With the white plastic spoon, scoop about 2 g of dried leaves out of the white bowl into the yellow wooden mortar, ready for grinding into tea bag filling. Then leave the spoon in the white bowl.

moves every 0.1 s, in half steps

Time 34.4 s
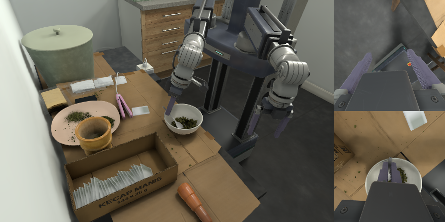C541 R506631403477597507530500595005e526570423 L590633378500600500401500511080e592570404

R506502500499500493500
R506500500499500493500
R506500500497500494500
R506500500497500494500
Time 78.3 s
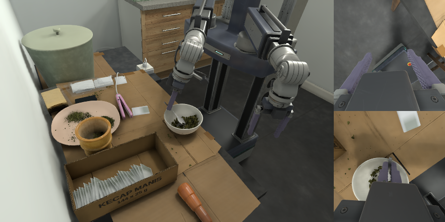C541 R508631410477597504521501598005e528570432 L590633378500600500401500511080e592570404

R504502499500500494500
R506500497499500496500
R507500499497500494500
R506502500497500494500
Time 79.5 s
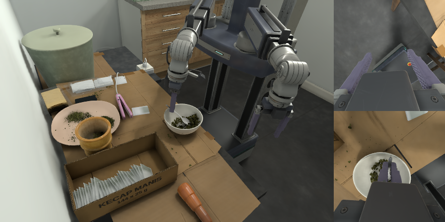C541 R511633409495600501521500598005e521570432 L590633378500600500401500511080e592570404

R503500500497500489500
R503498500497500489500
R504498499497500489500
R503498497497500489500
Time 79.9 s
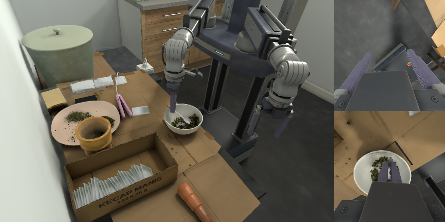C541 R512633408503600499521500598005e518570433 L590633378500600500401500511080e592570404

R503498497497500491500
R503498500497500491500
R503496500497500489500
R501496499497500486500
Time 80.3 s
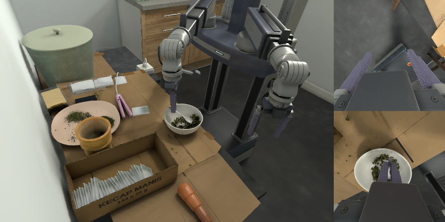C541 R512633408509600498521500598005e515570433 L590633378500600500401500511080e592570404

R500492497495500480500
R496488499492500472500
R490482501492500466500
R489476503494500465500
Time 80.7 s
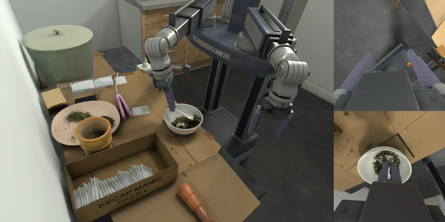C541 R511630407529595493522501598005e505570435 L590633379500600500401500511080e592570404

R487470501492500463500
R487468501492500466500 L500498500
R490476501495500477500
hold
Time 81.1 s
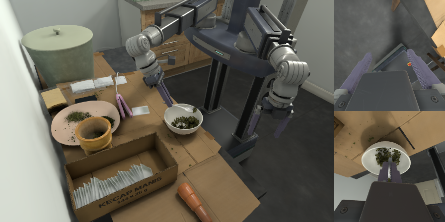C541 R509625407547588489522500598005e492570436 L590633378500600500401500511080e592570403

hold
hold
R499496501 L499496501
R499486501e500488500 L499486501e499488499
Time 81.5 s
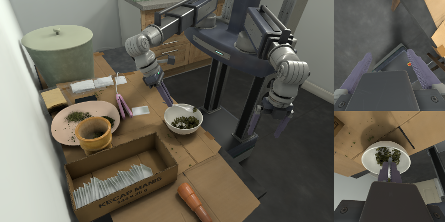C541 R509625407548587489522500598005e491570436 L590633378500600500401500511080e592570403

R499470501e500472500 L499468501e499472499
R499452501e499458501 L499452501e499458499
R500440503e496452501 L499440501e500452500
R500436503e493452501 L499436501e501452499
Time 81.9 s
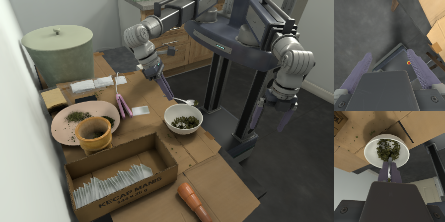C541 R509616407549587489522500598005e491563436 L590624378500600500401500511080e592563403

R500440500e496454501 L499438501e501454499
R500444500e499454499 L501438501e501454499
R499444501e500454500 L501438501e501454499
R499448501e503454500 L499444501e500454500
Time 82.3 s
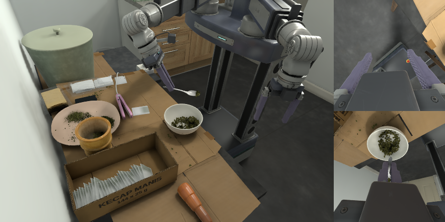C541 R509606407549587489522500598005e491553437 L590614378500600500401500511080e592553403

R499462501e507458499 L499456501e499458499
hold
hold
R499500501
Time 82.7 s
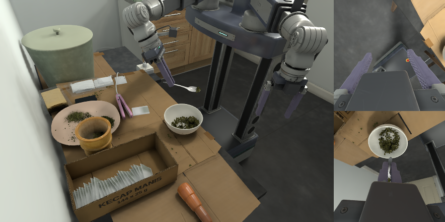C541 R509602407547587489522500598005e492547436 L590610378500600500401500511080e592547403

L499498501
hold
hold
R494498500
R483498497500504500500
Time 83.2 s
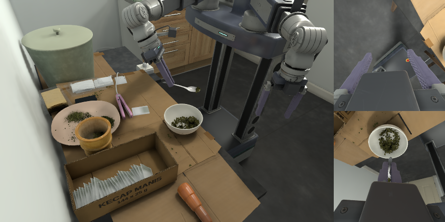C541 R509602407547587489522500598005e491547436 L590610378500600500401500511080e592547403

R462498492500508500500
R439500486501514501500
R418500479501520501500
R404500476500522503500
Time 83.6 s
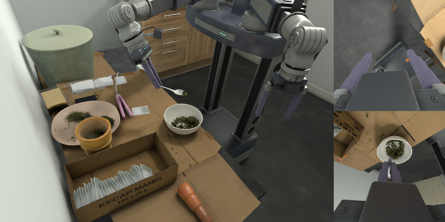C541 R498602404546588485531500595005e482547435 L590610378500600500401500511080e592547403

R397500474500524503500
R397500474500526503500
R399500473501526501500
R402500473501524501500
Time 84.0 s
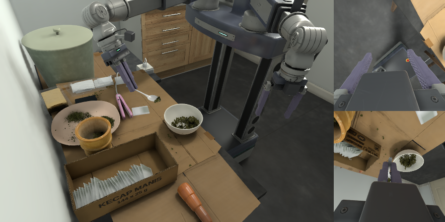C541 R474603397541588477549500587005e466547433 L590610378500600500401500511080e592547403

R400500471500524503500
R403500471500524503500
R403500471500526503500
R403500468501526501500
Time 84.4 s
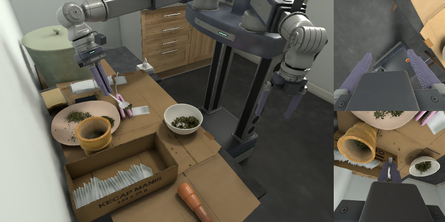C541 R454603391535589471564500577005e450547429 L590610378500600500401500511080e592547403

R403500468501526501500
R404500467500524503500
R420500474500520503500
R445500483500514503500
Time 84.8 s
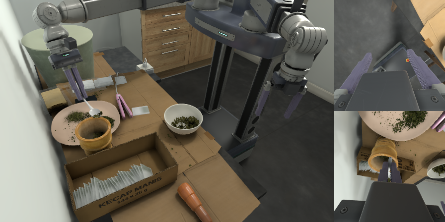C541 R436604385530589467575500566005e436547425 L589610378500600500401500511080e592547403

R473506490505506509500
R489516491514498517500
R499524490521490527500
R503524486525486534500
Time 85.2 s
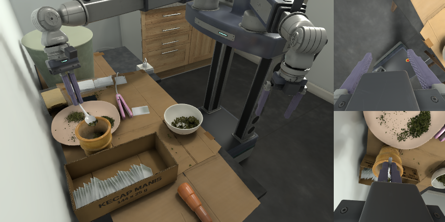C541 R434608383517596477573504569005e438547418 L590610378500600500401500511080e592547403

R505518485526484539500
R505512485528482540500
R504504487528482540500
R506494486528482540500
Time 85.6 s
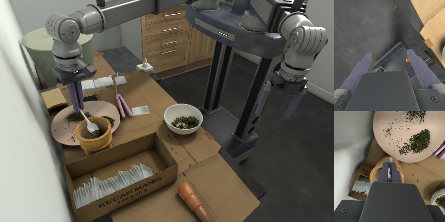C541 R435610380495600494563508577005e452547404 L590610378500600500401500511080e592547403

R507486485529484542500
R510476485530484540500
R510468485530484540500
R512460486528486540500
